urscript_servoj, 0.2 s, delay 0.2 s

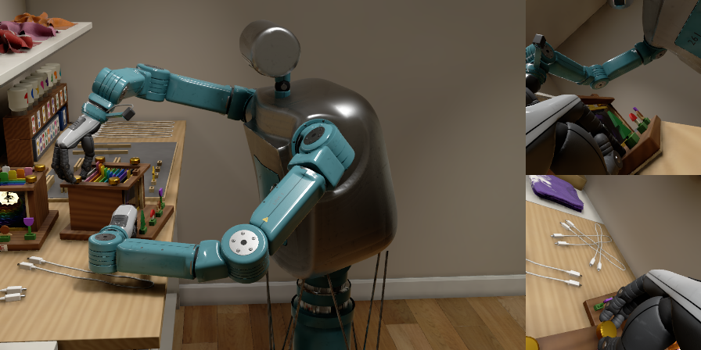R joints 119 16 -89 83 75 -73 52, 622 -5 154, 0 0 -100, 95 31 0, 15, tips 11 32 123, 25 60 125, 6 64 125. L joints 66 30 -51 69 141 -81 -88, 511 66 28, -24 -73 -64, 20 60 -77, 0, tips 21 -44 81, 17 -50 125, 6 -44 75. Torso joints 178. Base. Camera 705 1598 638, -30 -91 -30, -95 31 1
servoj([2.0813, 0.2801, -1.5551, 1.4430, 1.3093, -1.2706, 0.9146]) # right
rq_move(214) # right
set_thumb([0.011, 0.032, 0.123]) # right
set_index([0.025, 0.060, 0.125]) # right
set_middle([0.006, 0.064, 0.125]) # right
servoj([1.1520, 0.5235, -0.8942, 1.2016, 2.4587, -1.4216, -1.5277]) # left
rq_move(255) # left
set_thumb([0.021, -0.044, 0.081]) # left
set_index([0.017, -0.050, 0.125]) # left
set_middle([0.006, -0.044, 0.075]) # left
set_torso([0.178])
set_base([0.000, 0.000, 0.0000])

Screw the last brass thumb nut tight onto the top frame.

servoj([2.1374, 0.1345, -1.6344, 1.3680, 1.2342, -1.5265, 1.4469]) # right
rq_move(254) # right
set_thumb([0.019, 0.047, 0.119]) # right
set_index([0.022, 0.054, 0.123]) # right
set_middle([0.006, 0.055, 0.122]) # right
servoj([1.1506, 0.5229, -0.8972, 1.2030, 2.4536, -1.4190, -1.5274]) # left
set_index([0.017, -0.051, 0.125]) # left
set_base([0.000, 0.000, 0.0001])
